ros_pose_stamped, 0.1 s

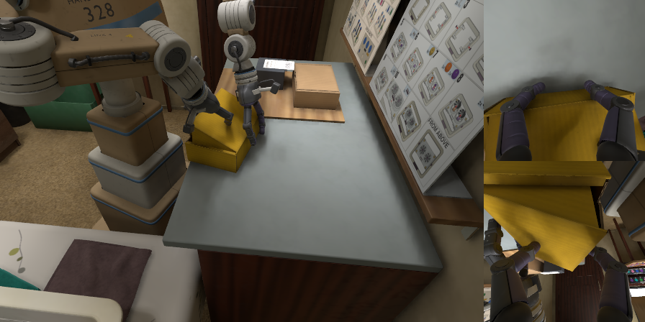R 368 -26 104, -12 59 -80, -99 -11 7, 70, tips 0 -48 145, 0 39 147. L 484 26 50, 33 -19 -93, 8 -97 22, 64, tips 0 41 146, 0 -40 147. Base. Camera 727 -579 535, -32 67 -67, 90 44 1
right_pose: {position: {x: 0.3683, y: -0.0258, z: 0.1045}, orientation: {x: -0.698, y: 0.642, z: 0.257, w: 0.183}}
right_gripper: {position: 0.0703}
right_thumb: {thumb_x: 0.0000, thumb_y: -0.0475, thumb_z: 0.1451}
right_index: {index_x: 0.0000, index_y: 0.0394, index_z: 0.1466}
left_pose: {position: {x: 0.4839, y: 0.0262, z: 0.0499}, orientation: {x: 0.980, y: 0.058, z: 0.161, w: 0.105}}
left_gripper: {position: 0.0637}
left_thumb: {thumb_x: 0.0000, thumb_y: 0.0406, thumb_z: 0.1458}
left_index: {index_x: 0.0000, index_y: -0.0397, index_z: 0.1466}
base: {forward: 0.0000, left: 0.0000, turn_left: 0.000}

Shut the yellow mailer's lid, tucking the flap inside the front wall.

right_pose: {position: {x: 0.3567, y: -0.0282, z: 0.0814}, orientation: {x: -0.697, y: 0.646, z: 0.267, w: 0.159}}
right_gripper: {position: 0.0553}
right_thumb: {thumb_x: 0.0000, thumb_y: -0.0295, thumb_z: 0.1441}
right_index: {index_x: 0.0000, index_y: 0.0274, index_z: 0.1446}
left_pose: {position: {x: 0.4841, y: 0.0262, z: 0.0501}, orientation: {x: 0.980, y: 0.058, z: 0.161, w: 0.105}}
left_gripper: {position: 0.0635}
left_thumb: {thumb_x: 0.0000, thumb_y: 0.0401, thumb_z: 0.1465}
left_index: {index_x: 0.0000, index_y: -0.0402, index_z: 0.1466}
base: {forward: -0.0001, left: 0.0000, turn_left: 0.000}
